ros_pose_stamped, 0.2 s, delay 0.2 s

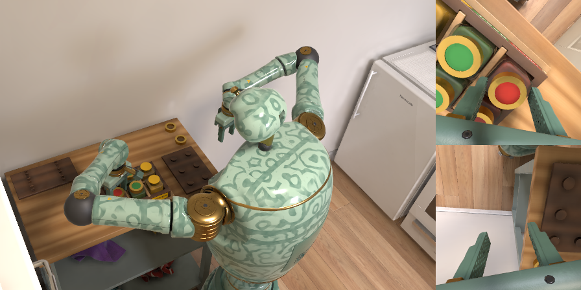R 363 -238 992, 1 1 -100, 0 100 1, 53. L 457 218 946, 0 0 -100, -18 98 0, 57. Base. Camera -378 824 2238, 41 -57 -71, -74 -66 10
right_pose: {position: {x: 0.3631, y: -0.2376, z: 0.9922}, orientation: {x: -0.001, y: 1.000, z: 0.006, w: 0.003}}
right_gripper: {position: 0.0526}
left_pose: {position: {x: 0.4573, y: 0.2181, z: 0.9461}, orientation: {x: 0.088, y: -0.996, z: 0.001, w: 0.002}}
left_gripper: {position: 0.0566}
base: {forward: 0.0000, left: 0.0000, turn_left: 0.000}

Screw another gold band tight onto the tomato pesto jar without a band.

right_pose: {position: {x: 0.3631, y: -0.2374, z: 0.9923}, orientation: {x: -0.001, y: 1.000, z: 0.006, w: 0.003}}
left_pose: {position: {x: 0.4573, y: 0.2183, z: 0.9462}, orientation: {x: 0.090, y: -0.996, z: 0.000, w: 0.001}}
left_gripper: {position: 0.0166}
